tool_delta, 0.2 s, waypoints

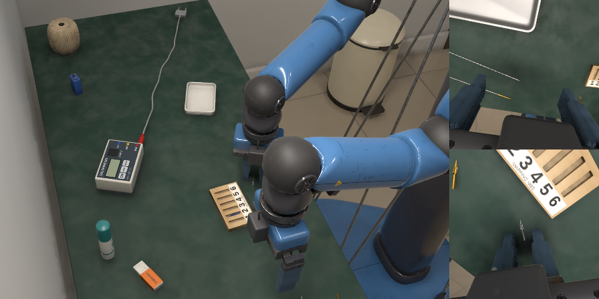R 107 986 813, 0 100 0, -99 0 12, 22. L 114 822 510, 0 100 0, -32 0 95, 94. Camera 998, 3 75 66, 100 -5 0

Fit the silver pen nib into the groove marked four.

R500500499500500500497 L500500500
